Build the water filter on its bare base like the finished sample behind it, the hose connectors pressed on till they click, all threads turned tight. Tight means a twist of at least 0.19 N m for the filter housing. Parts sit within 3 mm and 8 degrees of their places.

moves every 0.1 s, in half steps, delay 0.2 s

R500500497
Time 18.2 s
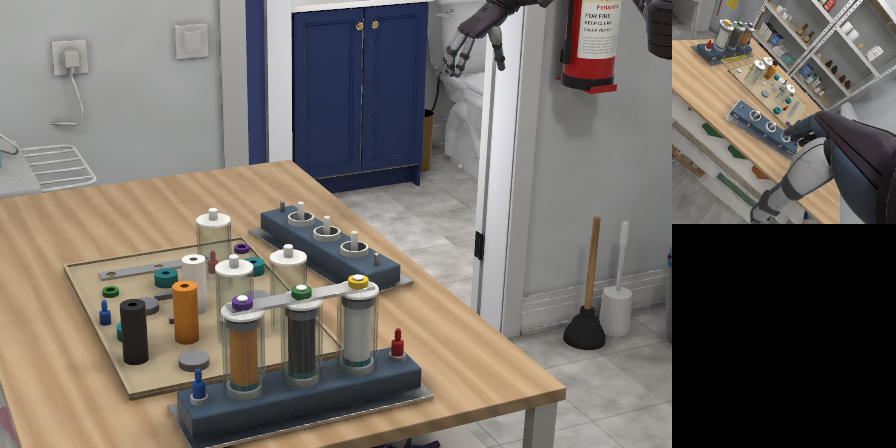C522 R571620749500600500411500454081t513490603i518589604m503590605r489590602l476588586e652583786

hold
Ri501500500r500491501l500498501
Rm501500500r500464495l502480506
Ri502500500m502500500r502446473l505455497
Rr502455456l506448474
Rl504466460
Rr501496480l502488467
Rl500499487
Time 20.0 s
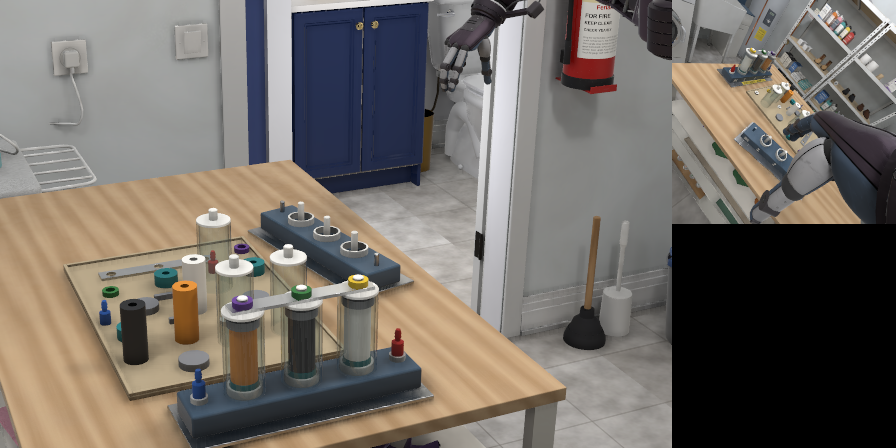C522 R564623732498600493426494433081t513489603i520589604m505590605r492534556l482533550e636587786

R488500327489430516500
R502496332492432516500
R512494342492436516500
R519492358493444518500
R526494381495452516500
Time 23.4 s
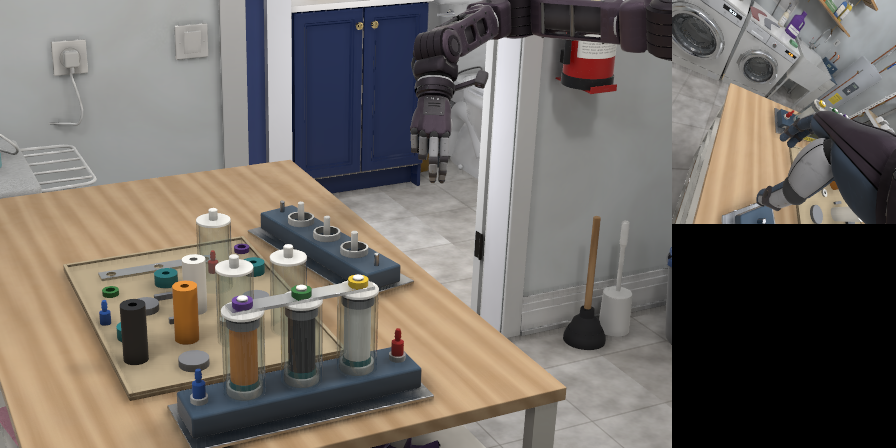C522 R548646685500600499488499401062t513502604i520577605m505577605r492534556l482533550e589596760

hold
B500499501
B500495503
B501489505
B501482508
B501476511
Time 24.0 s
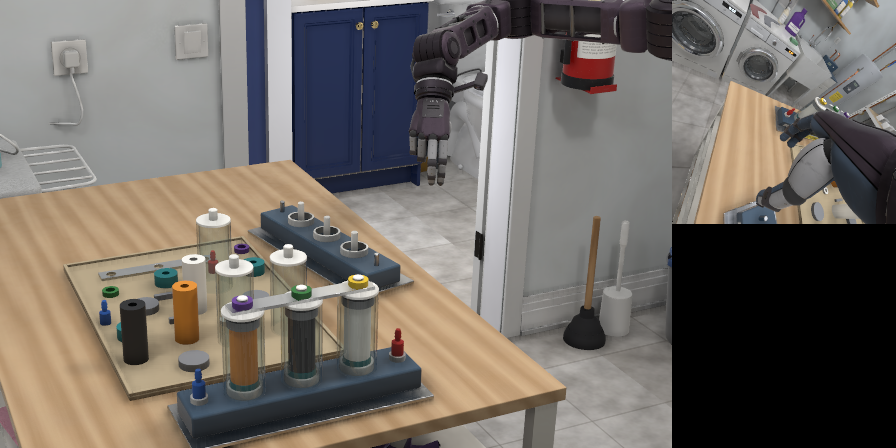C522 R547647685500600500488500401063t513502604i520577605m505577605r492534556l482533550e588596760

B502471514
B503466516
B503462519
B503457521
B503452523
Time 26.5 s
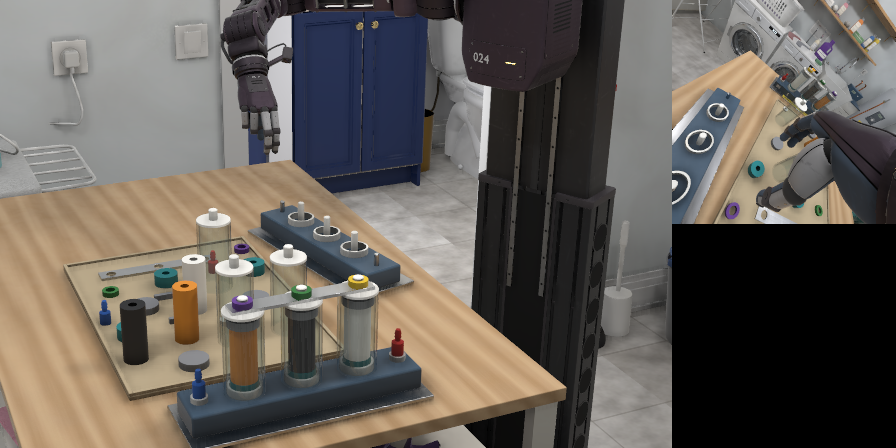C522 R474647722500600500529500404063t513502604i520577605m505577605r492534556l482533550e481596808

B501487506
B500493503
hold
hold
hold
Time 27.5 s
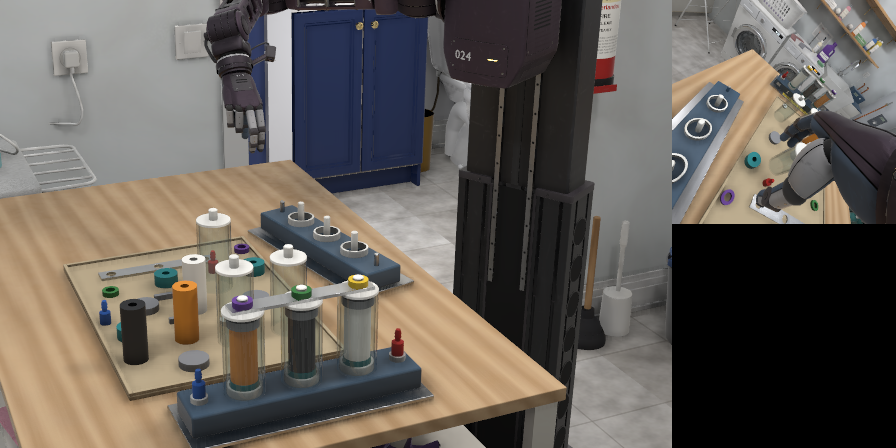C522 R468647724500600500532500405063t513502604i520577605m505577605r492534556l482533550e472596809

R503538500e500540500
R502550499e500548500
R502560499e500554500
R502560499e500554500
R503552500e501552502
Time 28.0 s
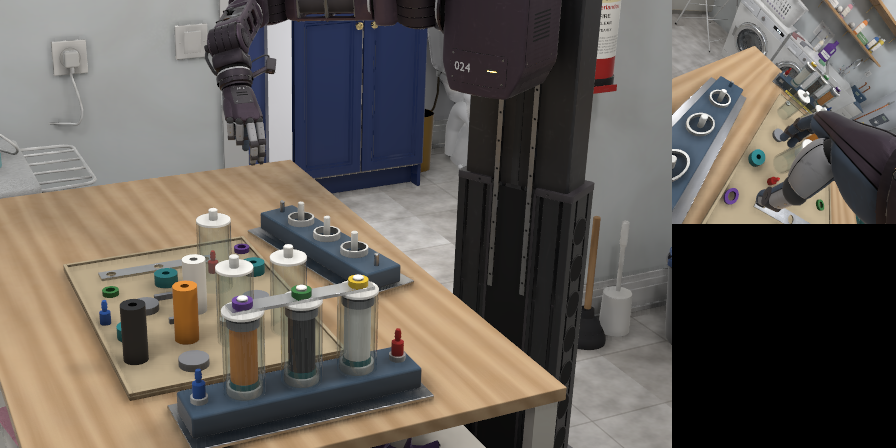C522 R468654724500600500532500405063t513502604i520577605m505577605r492534556l482533550e472603809

R503542500e500544500
R503540500e500542500
R502542499e500544500
R502542499e500546500
R502542499e500544500
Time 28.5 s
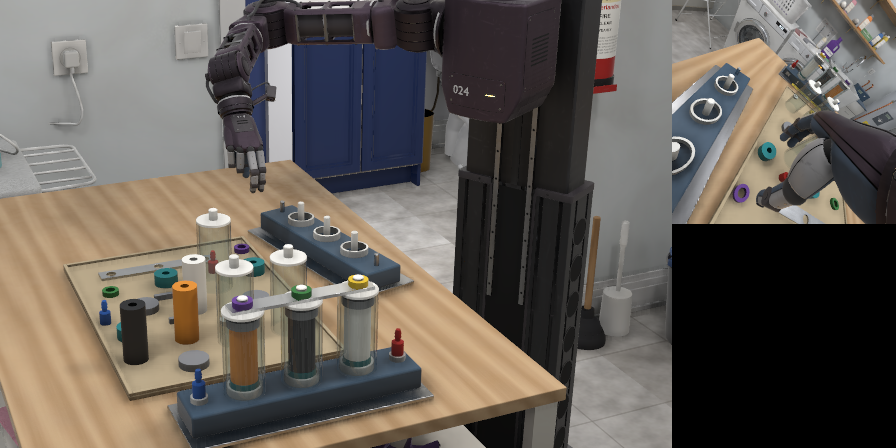C522 R468666724500600500532500405063t513502604i520577605m505577605r492534556l482533550e472615809

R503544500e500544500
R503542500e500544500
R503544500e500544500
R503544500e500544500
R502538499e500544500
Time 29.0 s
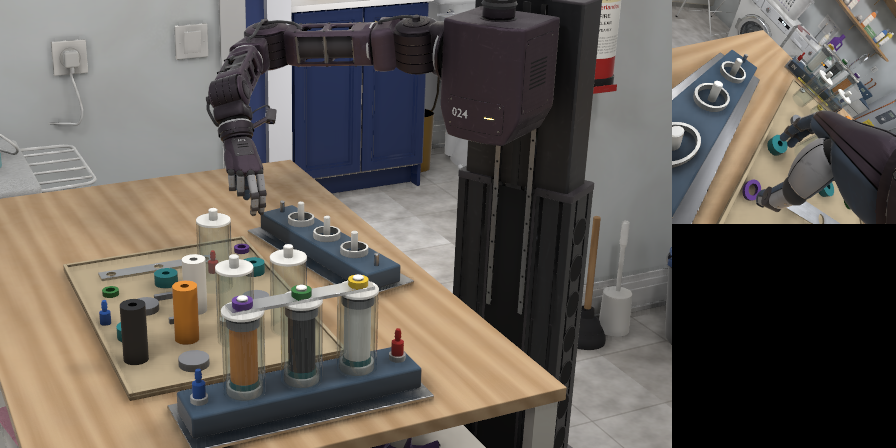C522 R468677724500600500532500405063t513502604i520577605m505577605r492534556l482533550e472626809

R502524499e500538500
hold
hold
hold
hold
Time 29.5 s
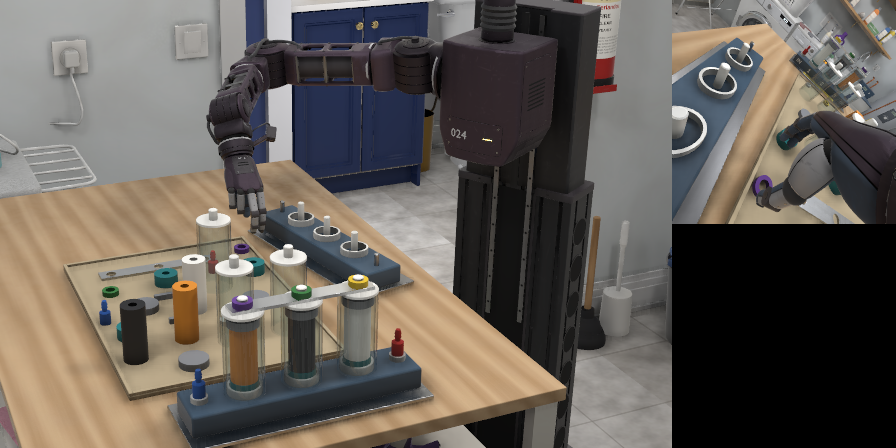C522 R468685724500600500532500405063t513502604i520577605m505577605r492534556l482533550e472635809

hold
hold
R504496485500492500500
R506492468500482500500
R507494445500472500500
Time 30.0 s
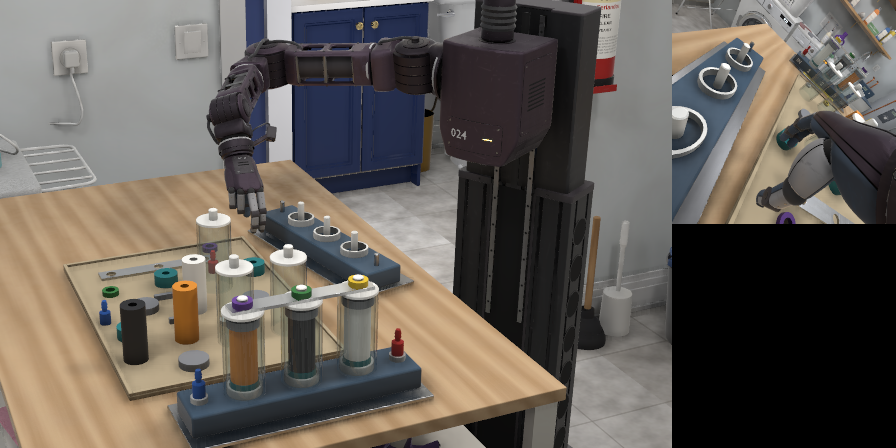C522 R468685724500600500532500405063t513502604i520577605m505577605r492534556l482533550e472635809

R508504430500464500500
R507510422500460500500
R508514427501460502500
R507514440501468502500
R508514457500476500500
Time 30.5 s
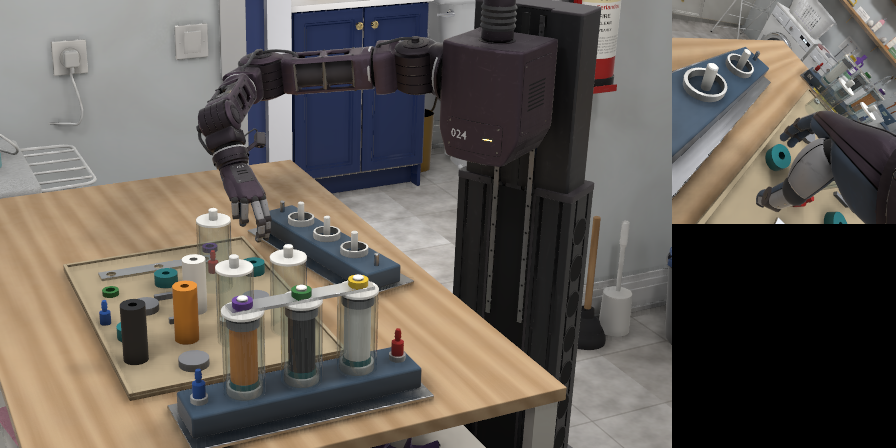C522 R469685711501600500553500415063t513502604i520577605m505577605r492534556l482533550e470637793

R504510479498488501500
R502504493
hold
hold
R503500500
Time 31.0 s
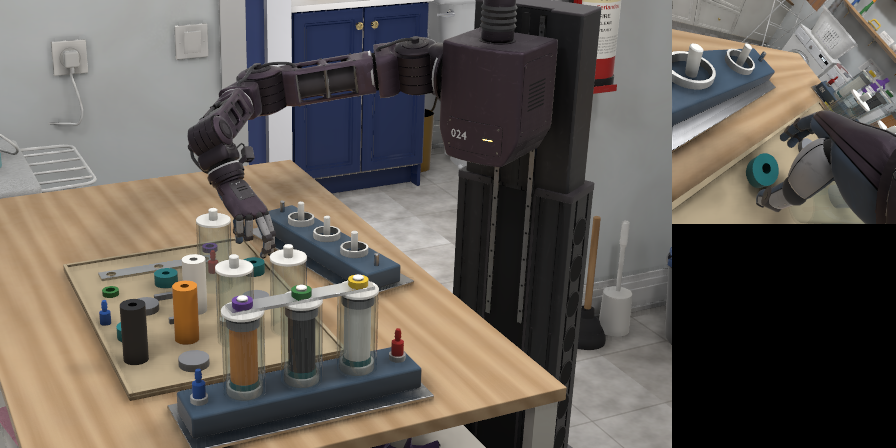C522 R470688702500600500567500426063t513502604i520577605m505577605r492534556l482533550e470640780

R503508500t500506500i500494500m500495500
R502522499
R502532499t500506500m500495500
R502532499t500505500i500495500m500495500
R503526500t500505500i500495500m500495500e500506497
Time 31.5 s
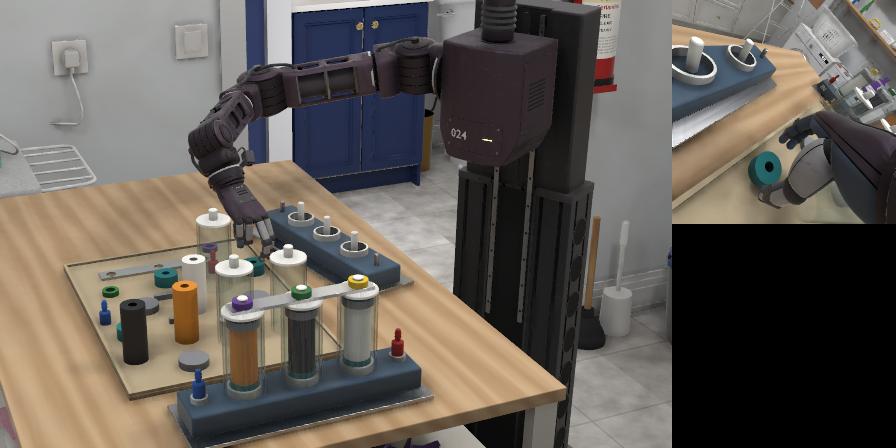C522 R470690702500600500567500426054t513506604i520572605m505573605r492534556l482533550e471641780

R503518500500500500500t500505500i500495500m500495500
R503512500t500505500i500495500m500495500
Rt500504500i500495500m500495500
Rt500504500i500495500m500495500
Rt500504500i500495500m500495500
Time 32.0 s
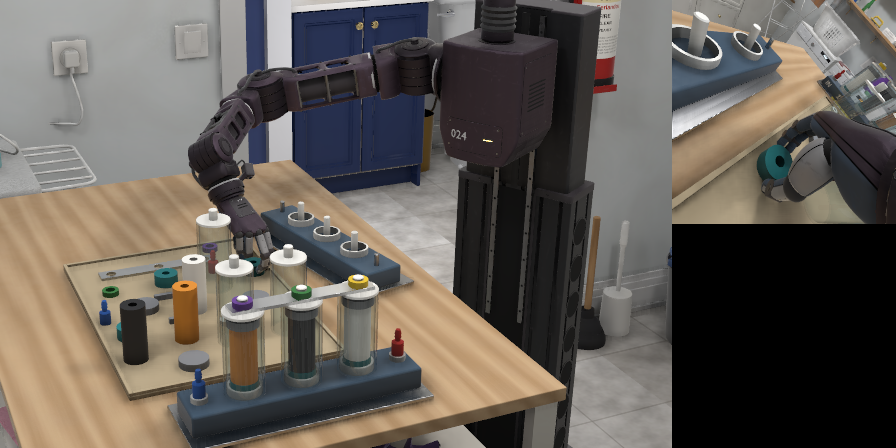C522 R470696702500600500567500426040t513513604i520565605m505566605r492534556l482533550e471643779

Rt500504500i500495500m500495500
Rt500503500i500499500m500499500
Rt500509499i500498500m500497499r500500498l500500499
Rt501515497i499495499m500495498l501500498
Rt501515497i499494499m500493498r500500497
Rt501516497i499491498m500491498l501500498
Rr500500498l501500498
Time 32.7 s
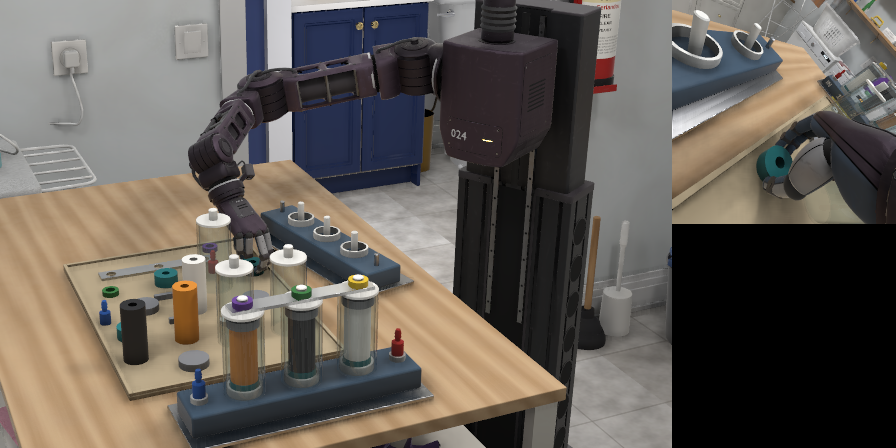C522 R470696702500600500567500426033t513516605i520562606m505562605r492534554l482533549e471643779

R504496502r500500498
R506480508500498500500r500500498l500500498
R512462519500496500500
R525450541500492500500r500500498l500500498
R537446563500488500500
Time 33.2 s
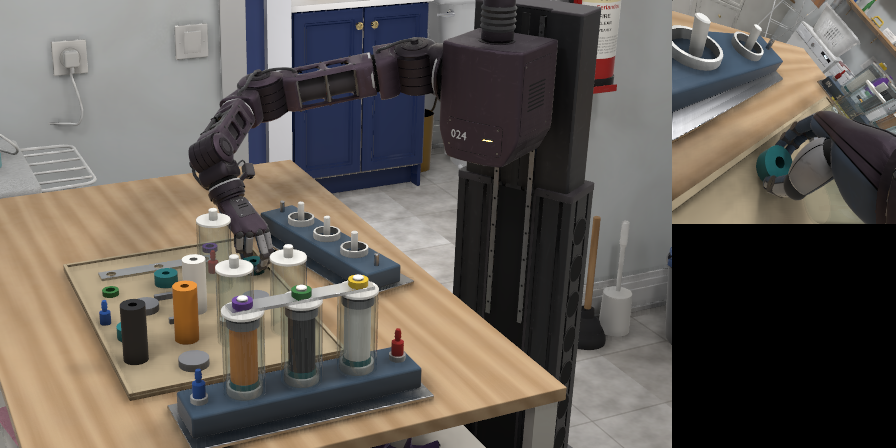C522 R470695702500600500568500426032t513516605i520561605m505561606r492533551l483533546e471642780

R546444578500484500500r500500498l500501498
R549446586502482499500
R551450589502482499500e504470579
R551450589502482499500m500492497r500501499l500501499
R550456587500482500500
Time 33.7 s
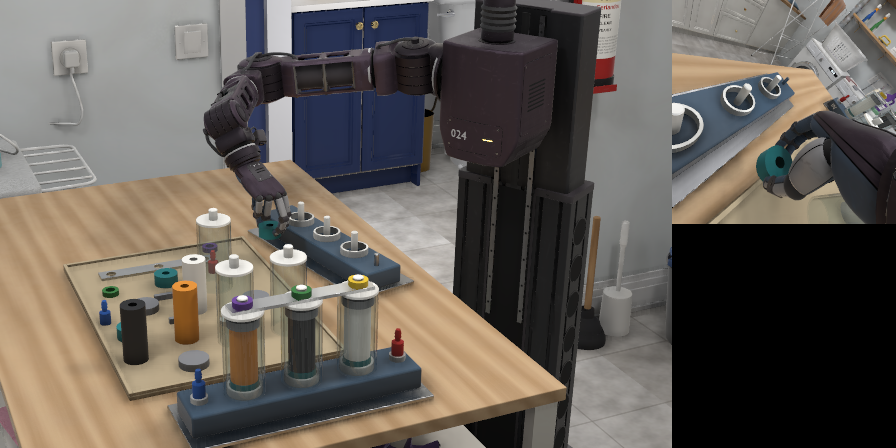C522 R478683717500600500575500433032t513516605i520561605m505561606r492533549l482534544e470637795

R548466581502484499500
R538488564502486499500
R527508543502490499500t502516497r499501499
R514514522
hold
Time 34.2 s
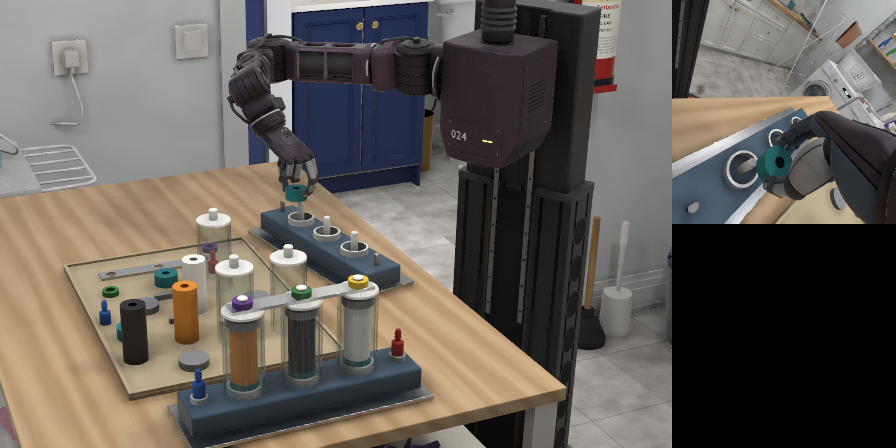C522 R489674736499600500583500444032t513516605i520561605m505561605r492534548l482535543e473632812

hold
hold
hold
R503504498
R502508496
R500510497
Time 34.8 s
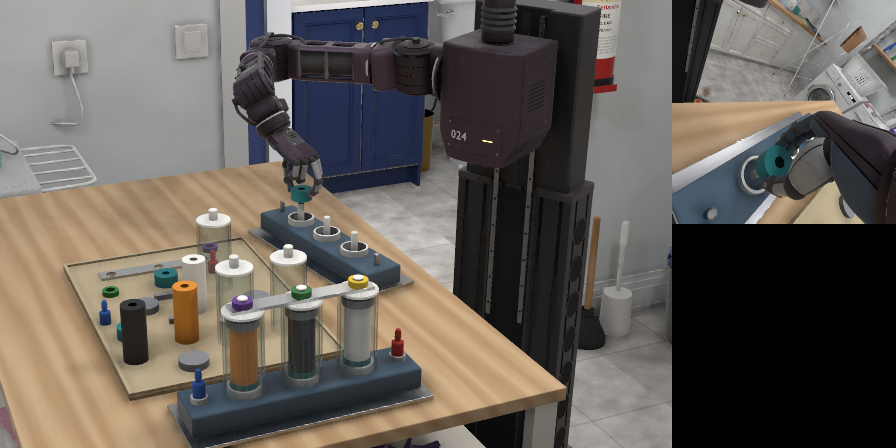C522 R490676739500600500584500446032t513516605i520561605m505561605r491535547l482535543e474633815

R502510499
R502510499
R502510499
R502510499
R503512500
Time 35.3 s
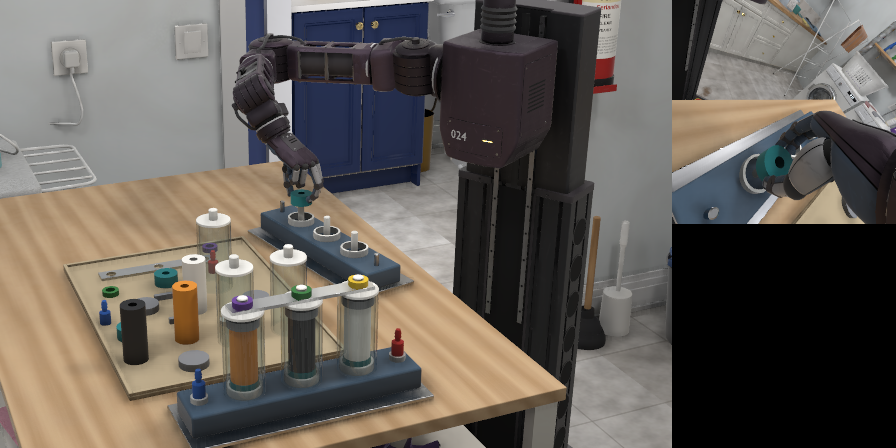C522 R490678739500600500584500446032t513516605i520561605m505561605r491535547l482535543e474633814

R503512500
R502510499
R502510499
R502510499
R502510499
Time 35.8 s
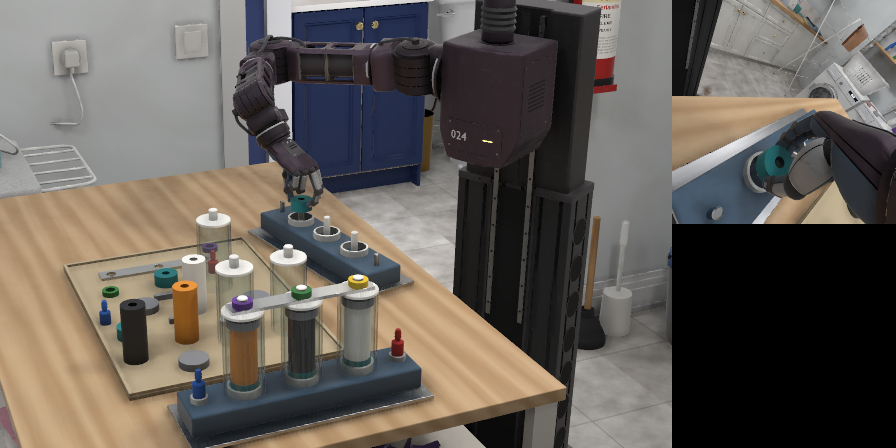C522 R490681739500600500584500446032t513516605i520561605m505561605r491535547l482535543e474634814

R502510499
R503512500
R503512500
R503510500
R503510498
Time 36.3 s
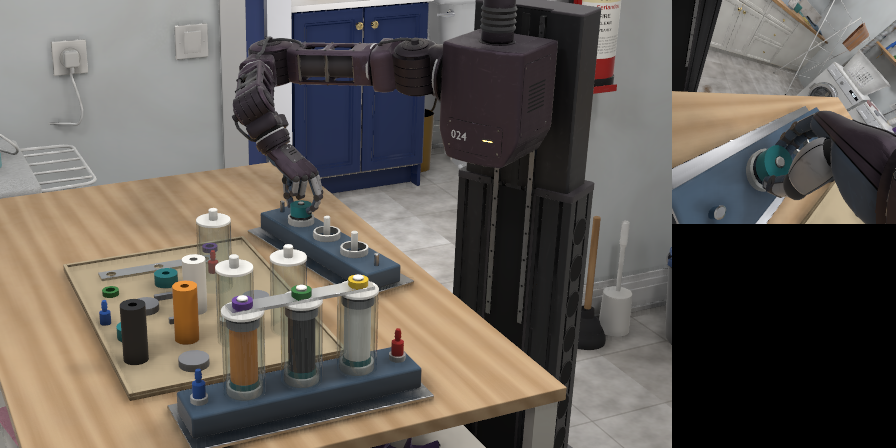C522 R490684739500600500584500446032t513516605i520561605m505561605r491535547l482535543e474635814

R503510498
R502510499
hold
R503502500
hold
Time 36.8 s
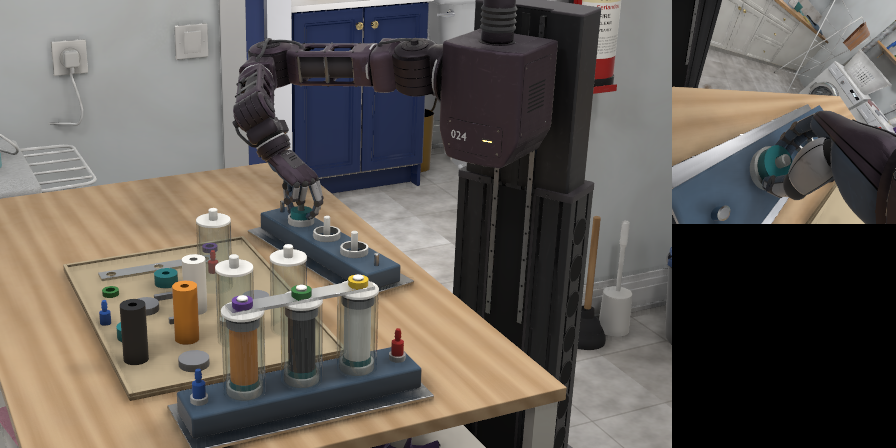C522 R490686739500600500584500446032t513516605i520561605m505561605r491535547l482535543e474635814

hold
Rt500508498i500496499m500497499r500501500
R502498499t500501500i500500501m500500501r500500499
Rt500498500i500502500m500502500r500499500
R500494497t500496500i500504500m500504500r500499500
R494480492500506500500t500491500i500511500m500511500r500500501l500500501
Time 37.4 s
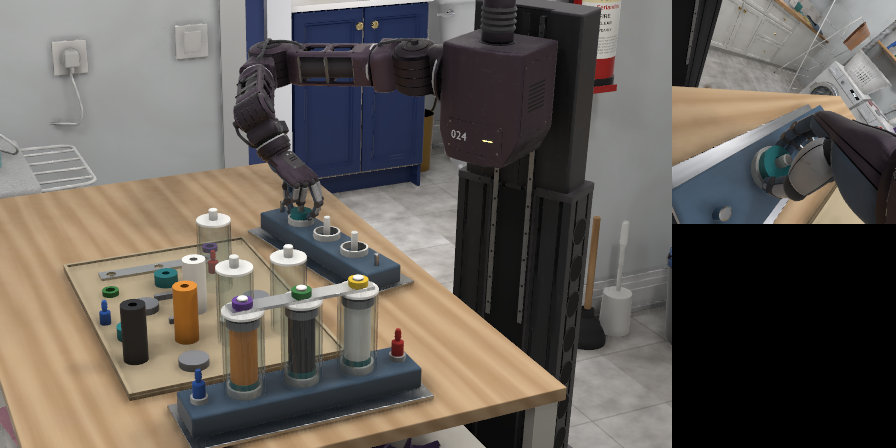C522 R490686739500600500584500446034t513514605i520561606m505562605r491535547l482535543e474636814

R484462485500512500500t500486500i500515500m500515500r500500504l500499504
R463454467500526500500t500490500m500512500
R443452447500538500500m500506500l500499502
R428456434500548500500r500501503l501498503e489488466
R422458428500552500500r500500503l501499503e488484457
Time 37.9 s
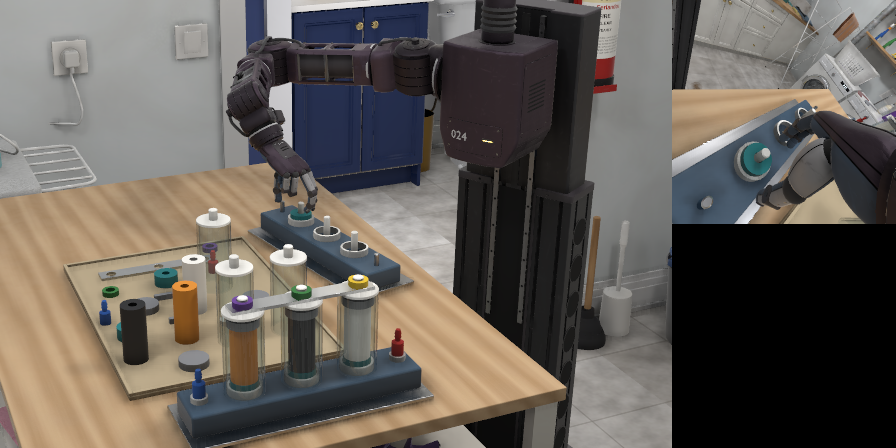C522 R485680735500600500577500437062t513502605i520576606m505577605r491534551l482534546e473634813

R419460428500554500500r500501503
R420460430498554501500r500500502
R420458430500554503500l500500501
R419458428500554503500
R421460427500554503500r500499501
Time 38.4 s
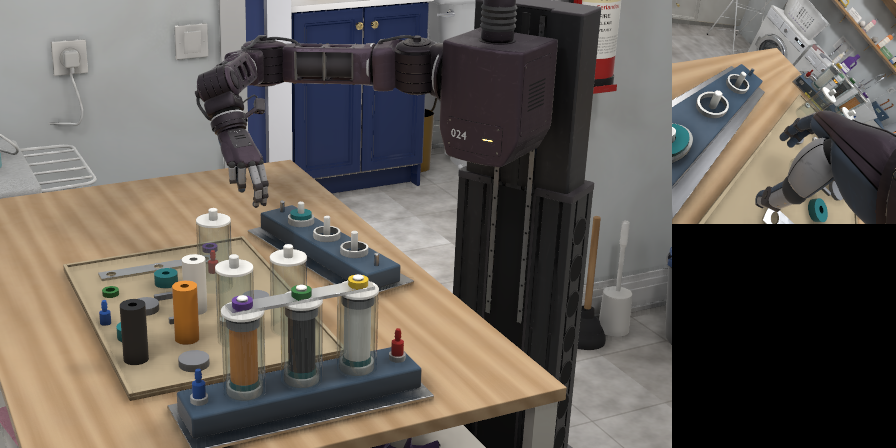C522 R466670718501600500543500410064t513501605i520577606m505577605r492535554l482533549e470632802

R421466427498554501500
R420488430498554501500
R422516431500552503500e505494426
R433554440500546503500e504508435
R446578451500538503500
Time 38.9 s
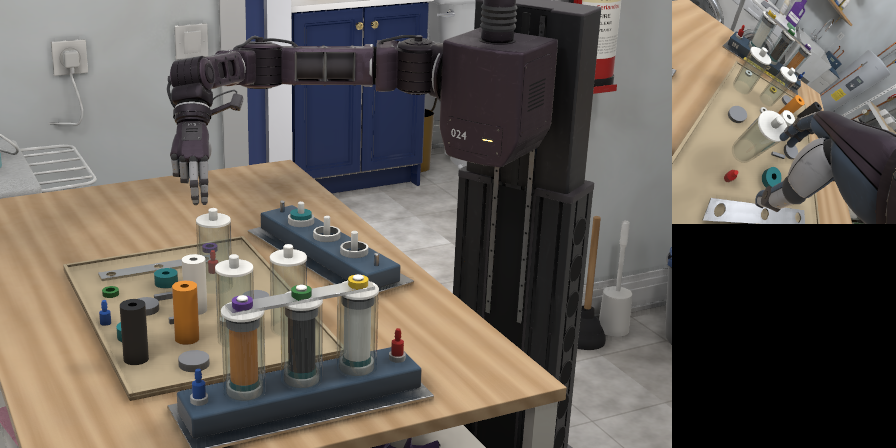C522 R446663701501600500500500400064t513501605i520577606m505577605r492534555l482532550e469629786

R457596462501530502500
R463592467500526503500
R476578478500518503500
R488560487500510503500
R498534497
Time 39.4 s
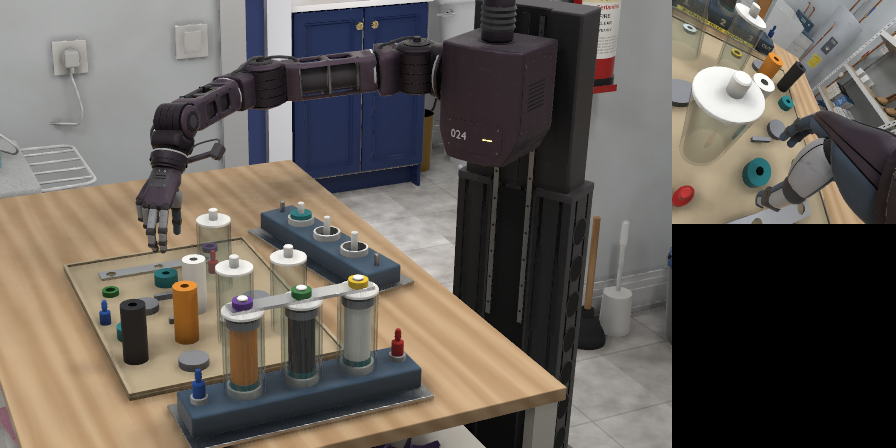C522 R434682690501600500472500404064t513501605i520577606m505577605r492534555l482532550e471634771

hold
hold
hold
R503514500t500504500i500496500m500495500
R504528502
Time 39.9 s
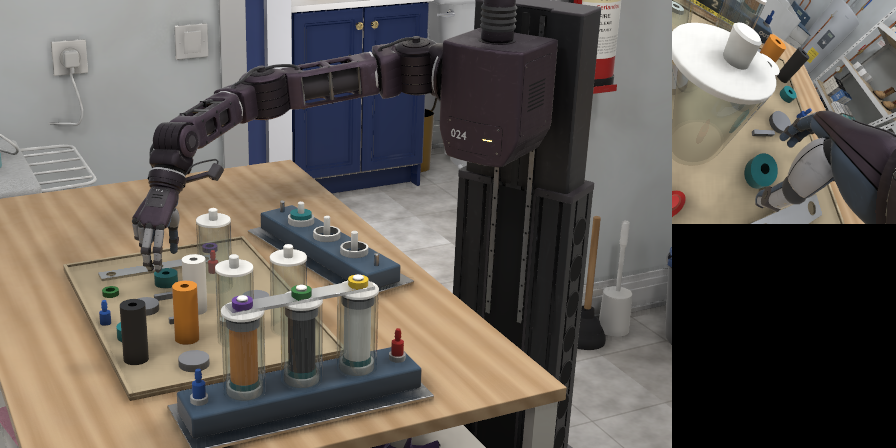C522 R433688689501600500470500405064t513501605i520577606m505577605r492534555l482532550e473638768

R506534501t500504500i500496500m500495500
R504530502t500504500i500496500m500495500
R503522500t499504500i500496500m500495500
R503516500t499504500i500496500m500495500
Rt500504500i500496500m500495500
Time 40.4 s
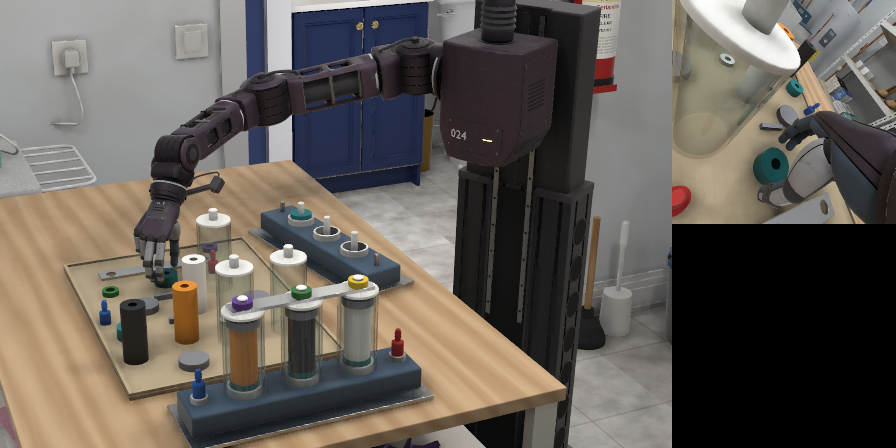C522 R433695689500600500470500405053t513506605i520572606m505571605r492534555l482532550e473641768

Rt500504500i500495500m500495500
Rt500504500i500495500m500495500
Rt500504500i500495500m500495500
Rt500504500i500494500m500494500
Rt500504500i500494500m500494500
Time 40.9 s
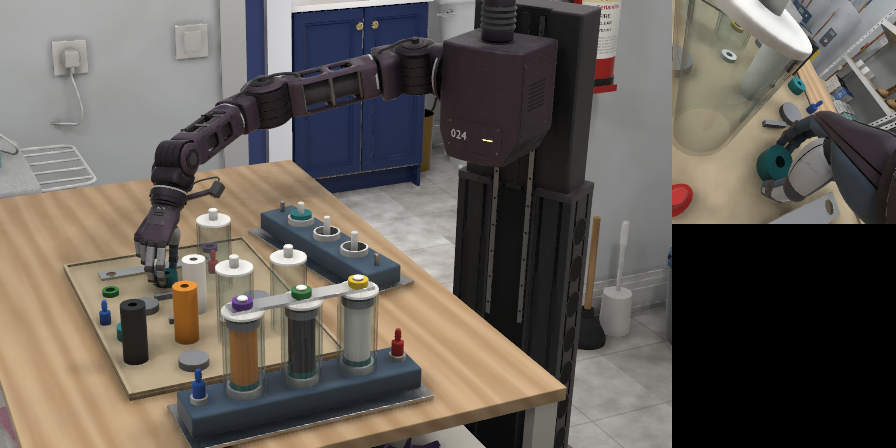C522 R433696689500600500470500405040t513512605i520565606m505563606r492534555l482532550e473642767

Rt500499500i500494500m500499500
Rt500502499i500499499m500498499
Rt500508499i499498499m500496498r500500499
Rt501515498i499496499m500494498r500500497l501500498
Rt501513498
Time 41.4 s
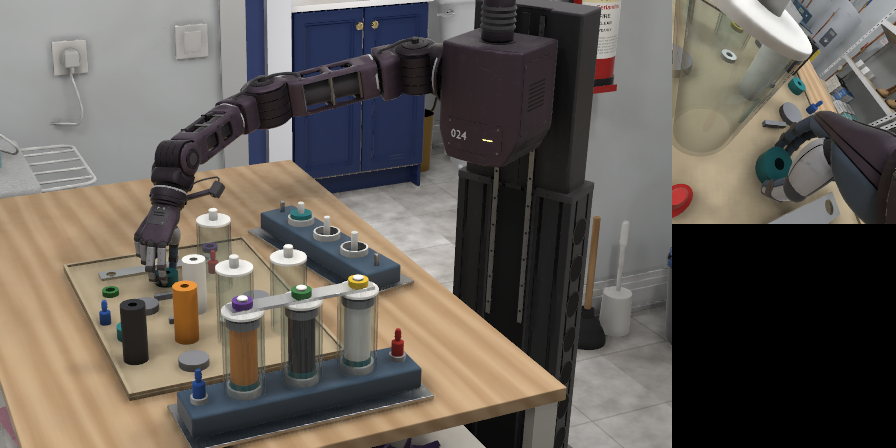C522 R433696689500600500470500405035t513512604i520560605m505559605r492534555l482532550e473642767

Ri500495499
Ri499494499m500493498r500500498l501500498
Rr500500498
Rt501512498i499494499r500500498l500500498
Rr500500498l500500498
Rt501513498r500500498
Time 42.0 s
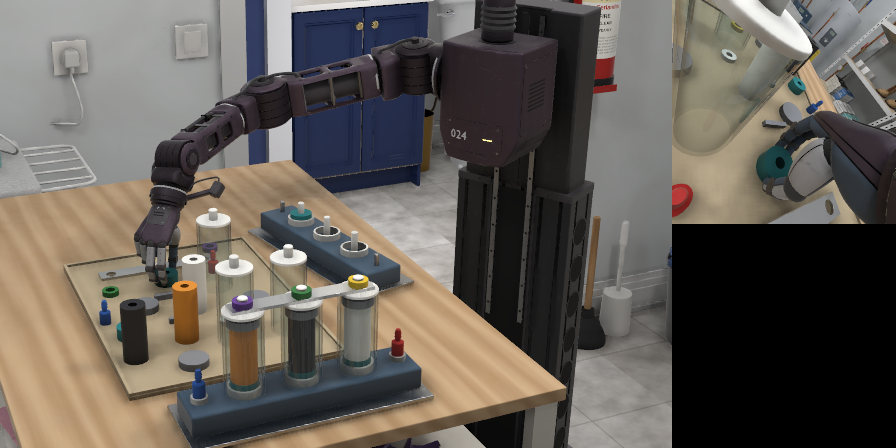C522 R433696689500600500470500405033t513514604i520560605m505559605r492534552l483532547e473642767

Rr500500498l500501498
Rt500514498r500501498
hold
Ri499494499l500501499
R503484500t501515498i499493499m500492498r500501499
R503462500
R504432502t501515497l500501499e492462513
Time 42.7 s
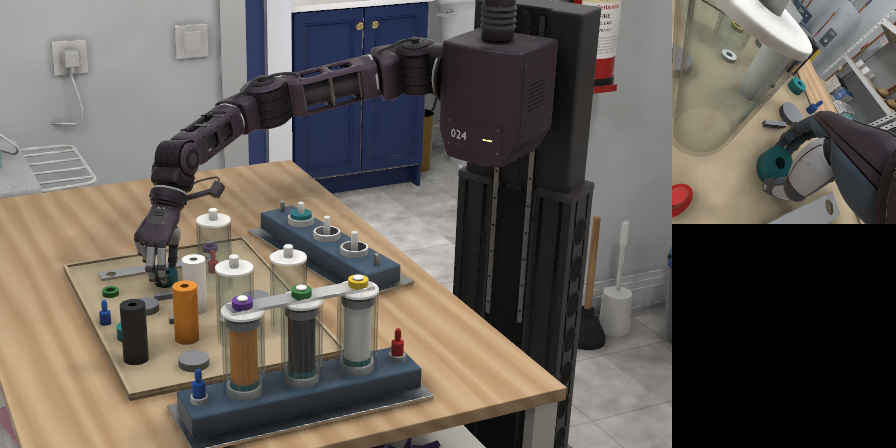C522 R433696689500600500470500405033t512514604i520560605m505559605r492534548l482534544e473642767

R506404501i499493498m499492497r499501499e491450512
R515388504500498500500e492442519
R529382506500494500500
R547388510500490500500
R563394511500486500500
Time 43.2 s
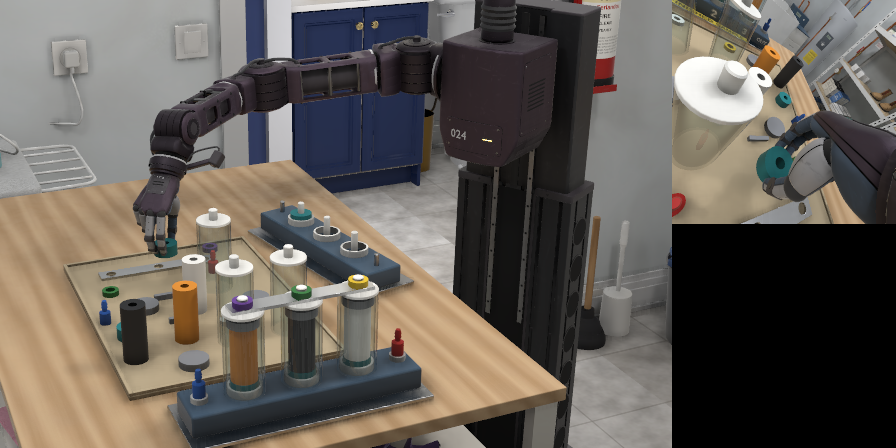C522 R434679689500600500470500405032t512514604i520559605m505559605r491536547l482535543e472633770

R581414515500480500500
R600440518502476499500
R614474520502472499500
R617504520502472499500
R620526521500470500500e496508535
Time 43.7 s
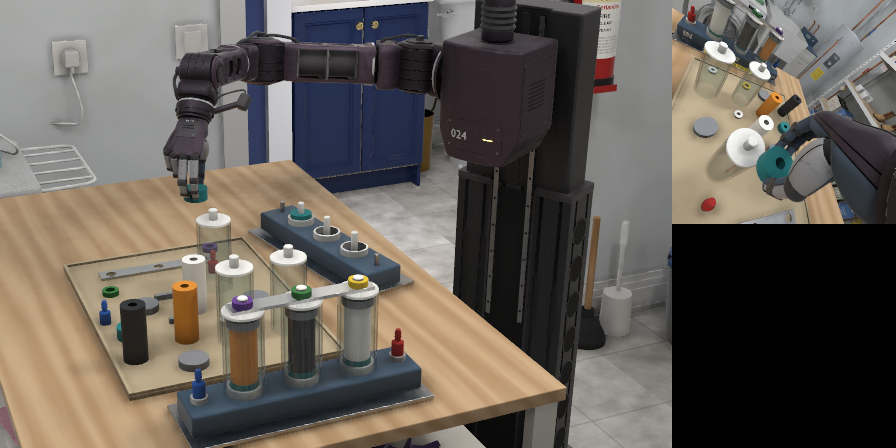C522 R449657692500600500483500401032t512514604i520559605m505559605r491536547l482535542e470624779

R620534521499470498500e497508527
R624536523500470497500
R623536521500470497500
R623536521502470499500
R620536521502470499500
